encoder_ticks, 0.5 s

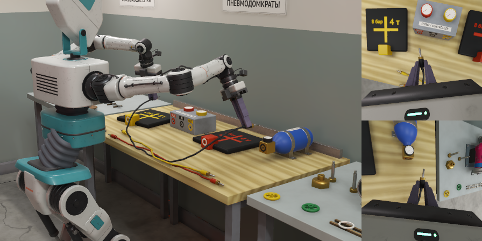R joints 116 70 -110 88 -107 94 -148, 489 -561 180, 13 -41 -90, -31 -88 36, 16. L joints 112 17 -101 88 -83 85 -98, 523 55 193, 25 6 -97, 22 -97 0, 16. Torso joints 295. Base. Camera -1041 -1822 708, 66 71 -25, 73 -68 0
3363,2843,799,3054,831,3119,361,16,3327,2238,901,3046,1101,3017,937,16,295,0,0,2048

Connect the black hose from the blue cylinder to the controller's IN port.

3247,2825,768,3049,775,2956,326,0,3170,2183,858,2892,1006,2868,677,0,295,0,0,2048
